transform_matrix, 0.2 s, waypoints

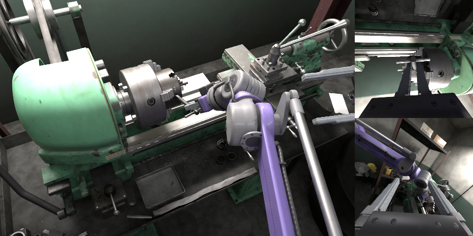R 378 -175 605, 30 95 -7, 88 -25 41, 80. L 614 -34 397, 60 17 -78, -20 98 6, 11. Camera 177 228 992, 55 -27 -79, -42 -91 2
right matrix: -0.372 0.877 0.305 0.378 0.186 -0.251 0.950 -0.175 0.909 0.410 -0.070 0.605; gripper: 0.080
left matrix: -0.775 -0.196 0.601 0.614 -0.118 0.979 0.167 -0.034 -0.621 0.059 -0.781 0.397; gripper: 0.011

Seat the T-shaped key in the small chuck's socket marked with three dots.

left matrix: -0.773 -0.196 0.604 0.620 -0.121 0.979 0.164 -0.034 -0.623 0.054 -0.780 0.396; gripper: 0.000
